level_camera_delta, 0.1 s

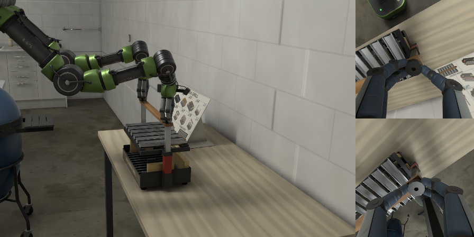R -28 420 1532, -1 100 -1, -25 -1 -97, 23, tips 0 -19 143, 12 21 145, -12 21 146. L -153 419 1905, -1 100 -1, 20 1 98, 23, tips 0 20 144, 12 -22 146, -12 -19 146. Base. Camera 728, 1 26 96, 100 -2 0

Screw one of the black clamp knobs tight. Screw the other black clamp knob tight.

R500499500501571499485t500521491i500481493m500480493 L500499500501562499485t500489496i500510497m500508497 B500500500
